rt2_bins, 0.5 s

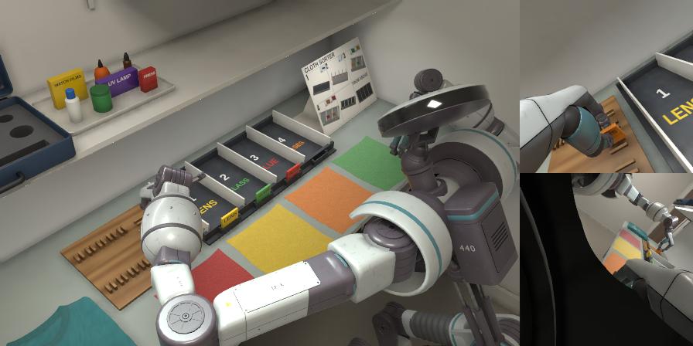R 387 -430 115, 0 -1 -100, -4 100 -1, 44, tips 22 26 153, 30 90 154, 6 90 154. L 743 392 89, 0 -1 -100, -100 -4 0, 2, tips 22 -47 152, 30 -69 154, 6 -70 154. Base. Camera -192 963 1131, 53 -57 -63, -72 -69 2

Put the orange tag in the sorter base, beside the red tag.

0 128 128 128 128 128 128 161 128 128 128 128 128 128 128 128 128 105 74 154 129 126 126 255 128 128 128 128 128 128 128 128 128 128 128 128
